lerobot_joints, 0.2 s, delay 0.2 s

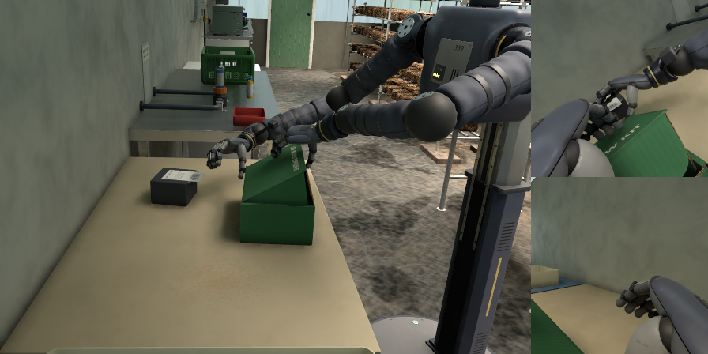R joints 27 38 -34 60 -34 38 111, 635 -243 915, 28 75 -59, 83 11 54, 71, tips 15 2 124, 21 89 126, 4 89 125, -12 90 122, -27 92 108. L joints 72 15 -104 102 12 -43 90, 475 -152 972, 11 -38 -92, -76 56 -32, 76, tips 16 2 124, 21 -89 125, 4 -90 125, -12 -90 122, -28 -92 108. Torso joints 797. Base. Camera 955 1044 1406, -30 -88 -36, -95 30 4
{"right_j1.pos": 27.4, "right_j2.pos": 38.0, "right_j3.pos": -34.3, "right_j4.pos": 59.7, "right_j5.pos": -34.3, "right_j6.pos": 38.3, "right_j7.pos": 110.8, "right_grip.pos": 74, "right_thumb_x.pos": 14.7, "right_thumb_y.pos": 2.5, "right_thumb_z.pos": 124.1, "right_index_x.pos": 20.9, "right_index_y.pos": 88.9, "right_index_z.pos": 125.6, "right_middle_x.pos": 3.8, "right_middle_y.pos": 89.0, "right_middle_z.pos": 125.2, "right_ring_x.pos": -12.3, "right_ring_y.pos": 90.0, "right_ring_z.pos": 121.8, "right_little_x.pos": -27.4, "right_little_y.pos": 91.6, "right_little_z.pos": 108.4, "left_j1.pos": 72.3, "left_j2.pos": 15.0, "left_j3.pos": -104.0, "left_j4.pos": 102.4, "left_j5.pos": 12.4, "left_j6.pos": -42.9, "left_j7.pos": 89.6, "left_grip.pos": 79, "left_thumb_x.pos": 16.4, "left_thumb_y.pos": 1.6, "left_thumb_z.pos": 123.7, "left_index_x.pos": 21.2, "left_index_y.pos": -89.4, "left_index_z.pos": 125.2, "left_middle_x.pos": 4.0, "left_middle_y.pos": -89.6, "left_middle_z.pos": 125.2, "left_ring_x.pos": -12.4, "left_ring_y.pos": -90.1, "left_ring_z.pos": 121.5, "left_little_x.pos": -27.9, "left_little_y.pos": -91.8, "left_little_z.pos": 107.9, "t1.pos": 797.0, "forward.pos": 0.0, "left.pos": 0.0, "turn_left.pos": 0.0}

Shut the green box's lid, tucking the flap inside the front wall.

{"right_j1.pos": 27.3, "right_j2.pos": 38.0, "right_j3.pos": -34.1, "right_j4.pos": 59.7, "right_j5.pos": -34.3, "right_j6.pos": 38.2, "right_j7.pos": 110.6, "right_grip.pos": 76, "right_thumb_x.pos": 15.7, "right_thumb_y.pos": 0.9, "right_thumb_z.pos": 124.1, "right_index_x.pos": 20.9, "right_index_y.pos": 88.4, "right_index_z.pos": 125.5, "right_middle_x.pos": 3.8, "right_middle_y.pos": 88.4, "right_middle_z.pos": 125.3, "right_ring_x.pos": -12.4, "right_ring_y.pos": 89.8, "right_ring_z.pos": 121.8, "right_little_x.pos": -27.4, "right_little_y.pos": 91.1, "right_little_z.pos": 108.9, "left_j1.pos": 71.6, "left_j2.pos": 15.0, "left_j3.pos": -103.7, "left_j4.pos": 101.9, "left_j5.pos": 11.0, "left_j6.pos": -42.5, "left_j7.pos": 89.8, "left_grip.pos": 61, "left_thumb_x.pos": 12.3, "left_thumb_y.pos": -5.4, "left_thumb_z.pos": 123.8, "left_index_x.pos": 21.2, "left_index_y.pos": -89.7, "left_index_z.pos": 124.9, "left_middle_x.pos": 4.1, "left_middle_y.pos": -89.9, "left_middle_z.pos": 125.3, "left_ring_x.pos": -12.1, "left_ring_y.pos": -90.0, "left_ring_z.pos": 121.5, "left_little_x.pos": -28.0, "left_little_y.pos": -91.8, "left_little_z.pos": 107.9, "t1.pos": 796.9, "forward.pos": 0.0, "left.pos": 0.0, "turn_left.pos": 0.0}
